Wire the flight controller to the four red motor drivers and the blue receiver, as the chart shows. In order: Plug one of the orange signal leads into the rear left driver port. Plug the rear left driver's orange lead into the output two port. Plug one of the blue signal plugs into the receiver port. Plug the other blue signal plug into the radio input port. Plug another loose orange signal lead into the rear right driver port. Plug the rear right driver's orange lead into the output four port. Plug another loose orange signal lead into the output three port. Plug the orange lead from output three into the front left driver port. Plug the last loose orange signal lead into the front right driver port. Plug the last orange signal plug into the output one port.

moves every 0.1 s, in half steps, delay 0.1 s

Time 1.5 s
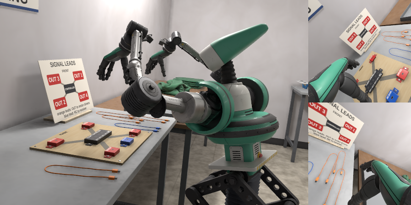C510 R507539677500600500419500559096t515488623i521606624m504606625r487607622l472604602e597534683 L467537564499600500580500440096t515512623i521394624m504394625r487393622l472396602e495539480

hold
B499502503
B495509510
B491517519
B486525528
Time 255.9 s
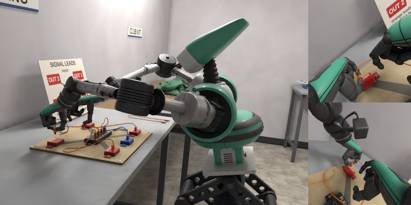C510 R432582557485591461407474475018t518527616i520577619m506544574r490541566l478539560e518526642 L415588539500600507595502468000t518464607i519445609m507455563r490457556l478458551e491536461

Rt504531491i500497503
Rt503530487i500501503
Rt503528483i500504503
Rt503521481i500505502
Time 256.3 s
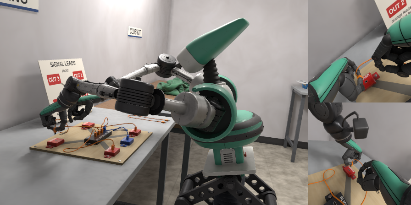C510 R432582557485591461407474475000t523566606i520575623m506544574r490541566l478539560e518526642 L415588539500600507595502468000t518464607i519445609m507455563r490457556l478458551e491536461

Rt503514484i500506502
Ri500505501
Rt502507490i500503502
Ri500502501
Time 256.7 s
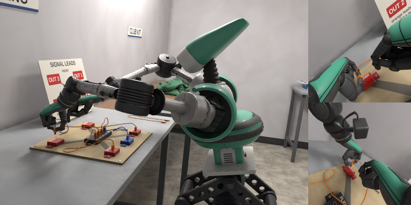C510 R432582557485591461407474475000t525579595i520585625m506545574r490541566l479539560e518526642 L415588539500600507595502468000t518464607i519445609m507455563r490457556l478458551e491536461

Ri501507500
Ri500502501
Ri500501501
Ri500500501
Ri500501501
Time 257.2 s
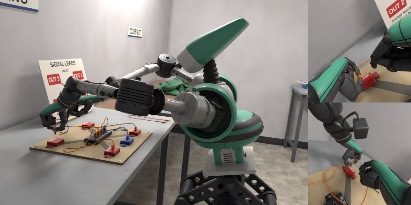C510 R432582557485591461407474475000t526581592i521596626m506544575r490541566l479539560e518526642 L415588539500600507595502468000t518464607i519445609m507455563r490457556l478458551e491536461

Ri500502501
Ri500502500
Ri500504499
Ri500504499
Ri500502500
Ri500501500
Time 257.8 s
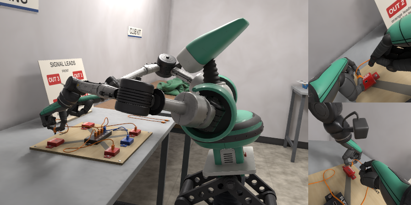C510 R432582557485591461407474475000t526581591i521605624m506544575r490541566l479539560e518526642 L415588539500600507595502468000t518464607i519445609m507455563r490457556l478458551e491536461

Ri500501500
hold
L502500499
L502506499501500502500
L504514500
L506522500503498503500
R501500497 L506524500
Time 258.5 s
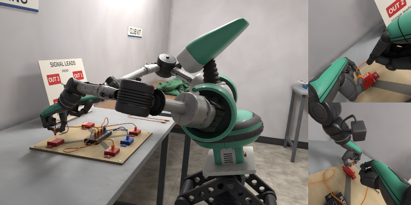C510 R432582557485591461407474475000t526581591i521607624m506544575r490541566l479539560e518526642 L415590539500600507595503468000t518464607i519445609m507455563r490457556l478458551e491537460

R503504490 L504520499
R506508483 L502516499
R510514470 L500512500
R511518463499500498500 L501510502
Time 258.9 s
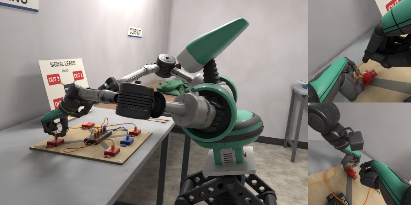C510 R432583555485591461407474475000t526581591i521607624m506544575r490541566l479539560e517526641 L416594539499600509595504468000t518464607i519445609m507455563r490457556l478458551e492539459

R508520465 L503508501
R500522472 L503508501
R494526481
R492524486
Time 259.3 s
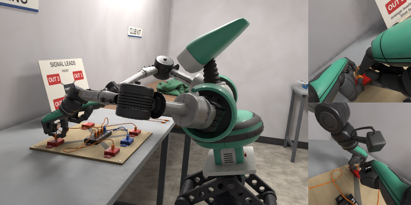C510 R434587548486591460407474475000t526581591i521607624m506544575r490541566l479539560e514528638 L416595539498600509595505469000t518464607i519445609m507455563r490457556l478458551e492539459

R489514489
R486508491
R486506493
R491510493
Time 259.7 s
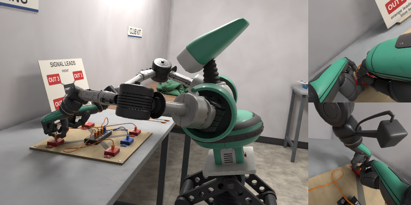C510 R431591545486591460407475475000t526581591i521607624m506544575r490541566l479539560e512531634 L416595539498600509595505469000t518464607i519445609m507455563r490457556l478458551e492539459

R498514494
R501518497e498502494
R502520499e498502494 Lt503477484i505523482
R504522499i499495502e497508497
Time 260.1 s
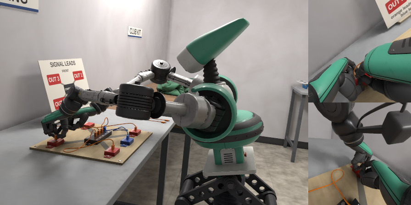C510 R430593544485590460407474476000t526582590i522610623m506544575r490541566l479539560e511533633 L416595539498600509595504469000t518464607i519445609m507455563r490457556l478458551e492539459

R504528499i498490503e496516500
R504528499i498487504
R506530498i497488504 Lt503476483i505524481
R506530498504498494500i497492503
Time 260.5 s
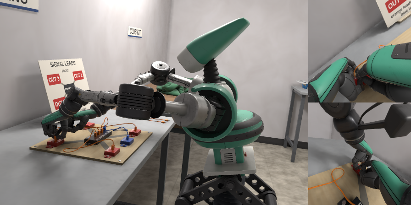C510 R430595544483590459407472476000t526582589i522611622m506544575r490541566l479539560e511535634 L416596539499600509595504469000t518463607i519445609m507455563r490457556l478458551e492539459

Ri496492503 L501498502
R503528497i495491503
R503526497i495489504
Li506525480
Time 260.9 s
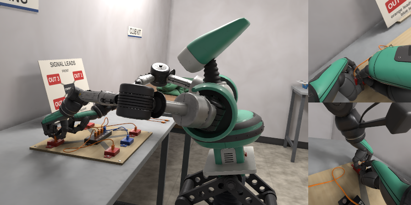C510 R431596544482589459408470475000t526582589i521613621m506544575r490541566l479539560e510537635 L416596539498600509595504469000t518463607i519445610m507455563r490457556l478458551e492539459

hold
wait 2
L497502499
hold
hold
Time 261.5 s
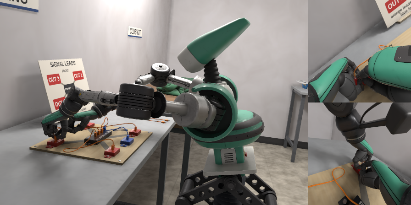C510 R431596544482589459408470475000t526582589i521613621m506544575r490541566l479539560e510537635 L416596539498600509595504469000t517463607i518445610m507455563r490457556l478458551e491539459

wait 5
R503530497 Lt504477483i506524480
R503532497 Lt503484489i504516487m500501503r500501502l500501501
Lt501499496i501501495m500501506r500502506l501501503
L496502500t500508500i499490498m500501510r500503507l501502505
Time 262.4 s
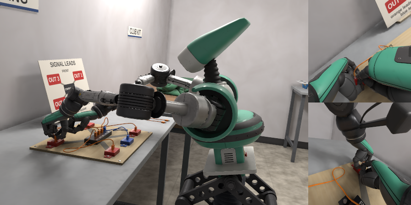C510 R431596544481589459408469475000t526582589i520613621m506544575r490541566l479539560e510537635 L416596539498600509595504469000t517463607i518445610m507456564r490458556l478458551e491539459

R502522499 Lt500511502i499489499m499500509r500501507l500501504
R502510499 L496498500t500511503i499489500
R502494499 L499492496t500504500i499496500m500499503r500500502l500500502
R503478503 L500480494t500500498i499500500m500500502r500500501
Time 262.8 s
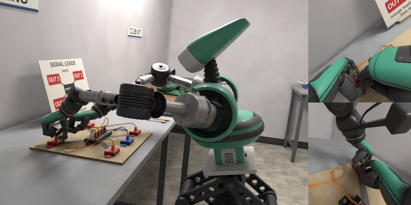C510 R431596544482589459408470475000t526582589i520612621m506544575r490541566l479539560e511536635 L416596539498600509595504468012t517473608i518434608m506457574r490460565l478460556e491539459

R506466510i497491503 L497460482i500502500m500500501r500500501l500500502
R510454520 L494444468t500499499m500500499
R511452539e525458525 L491430456i500501500e510496487
R510454558i499496501e516474518 L489426451l501500501e520484481
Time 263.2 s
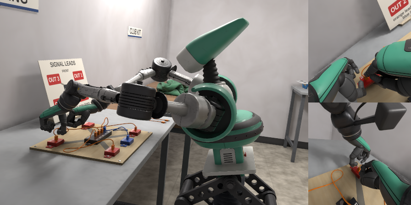C510 R432589546485591460407474475000t526581591i517605624m506544575r490541566l479539560e513529635 L415588535498600509595504469012t518473606i517434607m506456575r490460566l478460558e494538457

R509450567e539470549 L489436457
R514446568e541474550 L493454471
R511446554 L495474487l500501501
R510458537 L499490496
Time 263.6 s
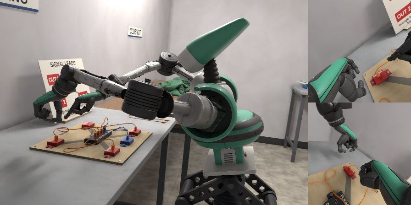C510 R434578559485591460407474475000t526580592i516604624m506544575r490541566l479539560e521522644 L413575527498600509595504469012t518472606i517434608m506456574r490460566l479460559e497536454

R507480519 L502500499500500500500
hold
hold
hold
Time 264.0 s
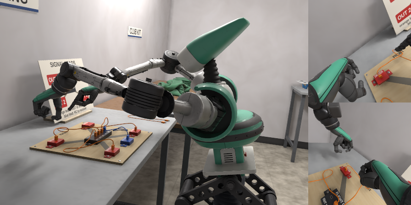C510 R435572564486591460407474474000t526580592i516604624m506544575r490541566l479539560e524521649 L413574526498600509595504468012t518472606i517434608m506456574r490460566l479461560e497535454

R500498500 L500500500 B500499500
B498493500
B494481500
B489468500
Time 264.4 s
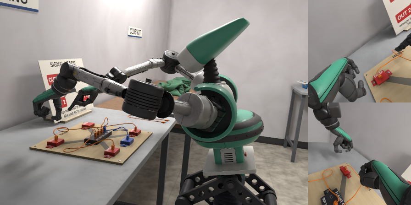C510 R436573565486591461407475474000t526580592i516604624m506544575r490541566l479539560e524521649 L413574527499600509595504468012t518472606i517434608m506456574r490460566l479461560e498535455

B486458499
B485453499
B485454500
B487460500
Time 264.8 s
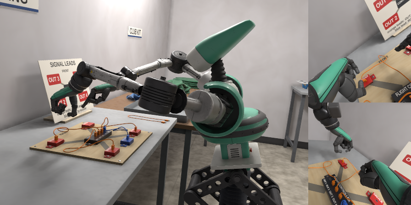C510 R447572583486591460407474475000t526580592i516604624m506544575r490541566l479539560e534521664 L424573545498600509595504468012t518472606i517434608m506456574r490460566l479461560e507535469

B491471500
B495484500
hold
hold
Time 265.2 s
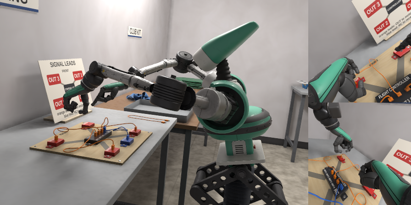C510 R453572593486591460407474475000t526580592i516604624m506544575r490541566l479539560e542521676 L431573554498600508595504468012t518472606i517434608m506456574r490460566l479461560e514535481

hold
hold
hold
hold
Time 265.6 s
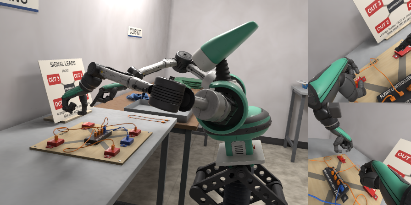C510 R452572591486591461407474475000t526580592i516604624m506544575r490541566l479539560e541521675 L430574553498600509595504468012t518472606i517434608m506456574r490460566l479461560e514535481

hold
hold
hold
hold
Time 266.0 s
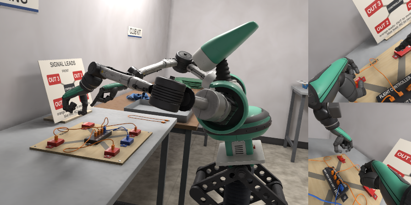C510 R452572591486591461407474475000t526580592i516603625m506544575r490541566l479539560e542521676 L430574553498600509595504468012t518472606i517434608m506456574r490460566l479461560e514535481

E506500
E522500
E537500
E538500
hold
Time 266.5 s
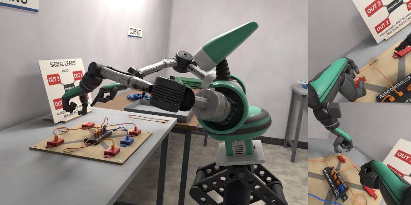C510 R453572591486591461407474475000t526580592i516603625m506544575r490541566l479539560e541521675 L430574553498600509595504468012t518472606i517434608m506456574r490460566l479461560e514535481

hold
hold
hold
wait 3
R508500506500506498500t496480510i499495501 L508498506502496498500
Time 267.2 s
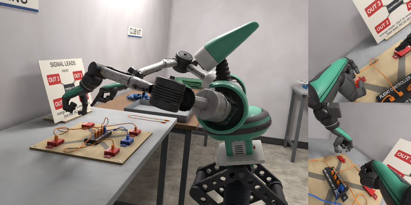C510 R453572591486591461407474475000t526580592i516603625m506544575r490541566l479539560e541521675 L430574553498600509595504468012t518472606i517434608m506456574r490460566l479461560e514535481

R515500513500512498500t491449515i499489501 L515494513503490493500
R526502525501520496500t492451513i500489500 L526490525503484487500
R536504533501528494500i500494499 L537490535506478480500
R544504539500534492500i500493490 L542490540507472478500
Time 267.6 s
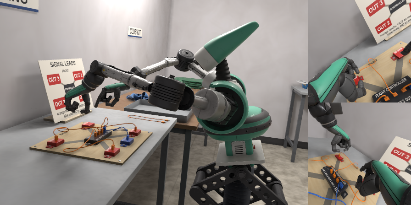C510 R455573594484591462404476482013t519540606i515592626m506544575r490541566l479539560e544518677 L433573556503599511597500475012t518472606i517434608m506456574r490460566l479461560e514534482

R546506539502536491500t499496500i500489483e532474513 L542488542507470476500
R544506539502538491500i501489484e529476510 L544486541507472476500
R544506539502538489500i502490491e527480510 L544486541509472477500
R546506541500536490500i501490497e527484510 L544490541509472475500
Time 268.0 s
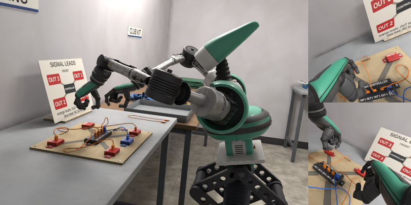C510 R464574603480592467402482508019t517528607i516579610m506544575r490541566l478539560e551513680 L443571565517597518599484495012t518472606i517434608m506456574r490460566l479461560e511530487

R546506541502536489500i500494499 L544488541507472476500
R544506541502538489500i500495500 L544488541507470476500
R544506539502538489500i500496500e514498509 L544488541507470476500e493480524
R546506539502536489500t500498499i501497499e512508516 L544488541509472475500
